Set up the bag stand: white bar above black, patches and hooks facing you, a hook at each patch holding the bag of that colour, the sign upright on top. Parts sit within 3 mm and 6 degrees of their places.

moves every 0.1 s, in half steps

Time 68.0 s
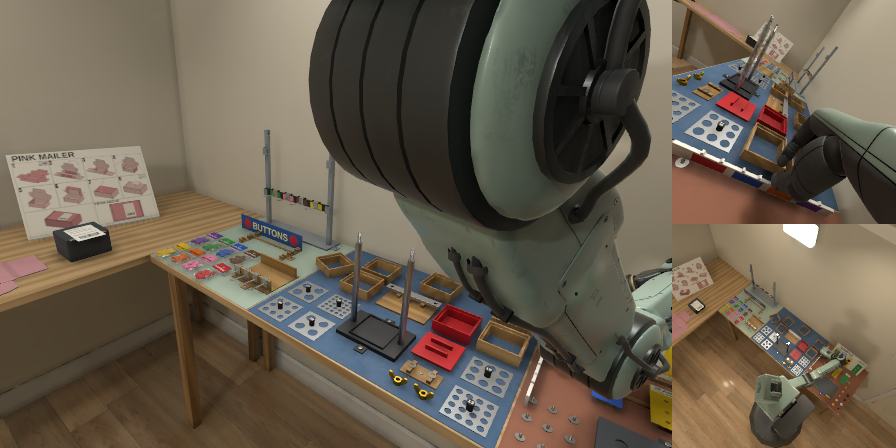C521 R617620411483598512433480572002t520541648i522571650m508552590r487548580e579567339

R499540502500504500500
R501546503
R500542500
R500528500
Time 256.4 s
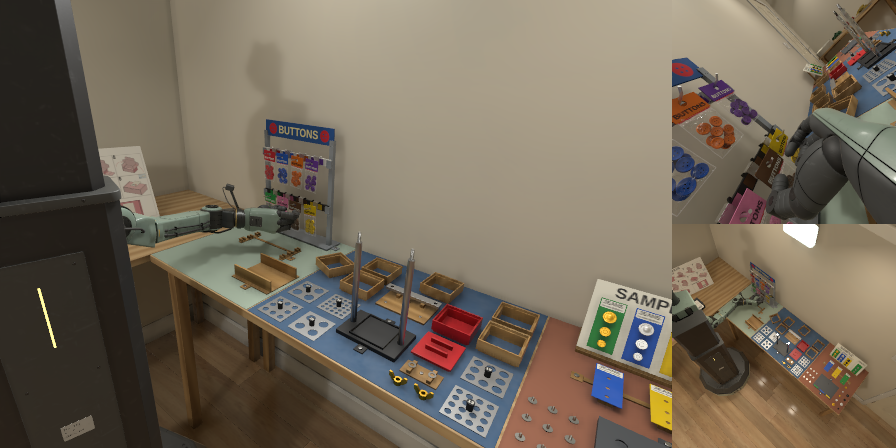C521 R465606553563509577577501436017t522531629i523582631m508552589r487548579e368584454

R515474519t500500499
R515488519t500502500
R513498514
R510500510t500501499i500497499m500500499r500500499
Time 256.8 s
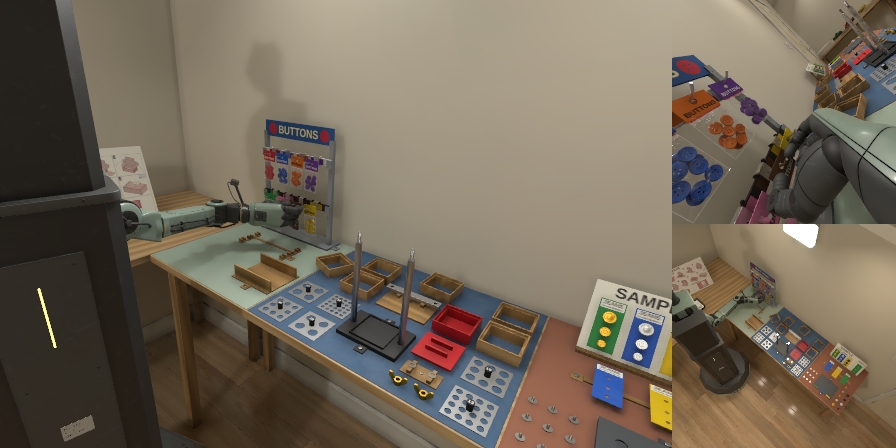C521 R469604557563509577577501436015t522532629i523579631m508552589r487548579e370583458

R506500510t500501500i500499500m499500500r500500501
R503498506
Rt500503499i500498499m500500499r500500499
Rt500504498i501496498m501500496r500500496
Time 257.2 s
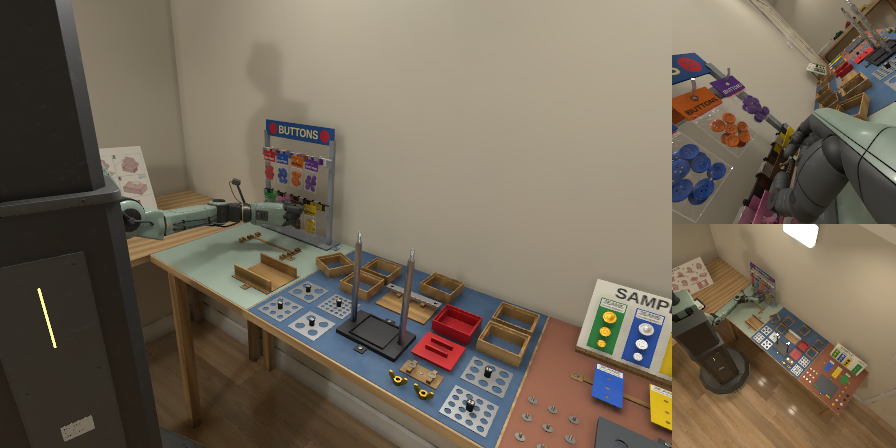C521 R469603558563508577577500436013t522533629i523578630m508552589r487548580e371582460

Rt500503499i500498499
Rt500498501i500503501m500500502r500500502
hold
Rt500498501
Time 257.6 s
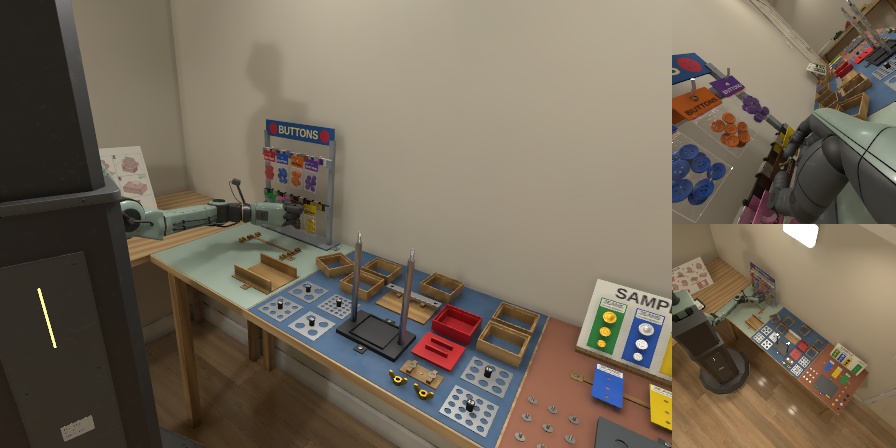C521 R469603558563509577577500436013t522534628i524579630m508552589r487548580e371582460

hold
hold
hold
R489500487t500498500i499502500
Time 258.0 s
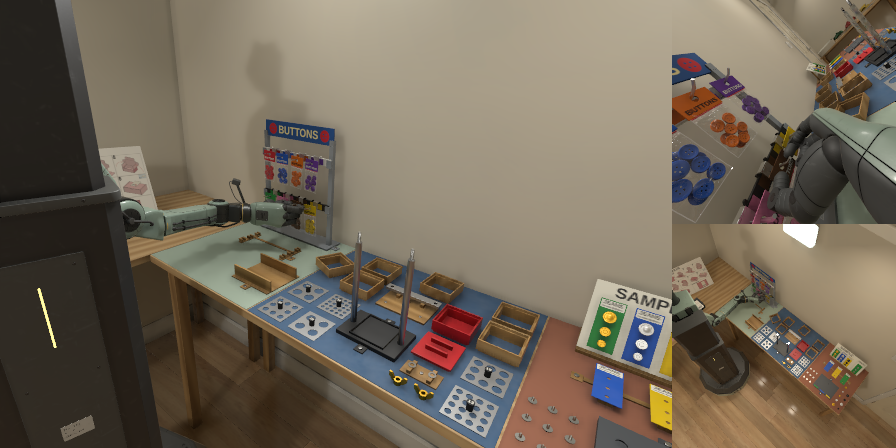C521 R469603558563509577577500436013t522534629i524579630m508552589r487548580e371582460

R477500471t500494500i499505500
R467500457498502499500t500491501i499508500
R461500451498506499500t499490502i499510502
R457504463499512502500t496490508i498510508
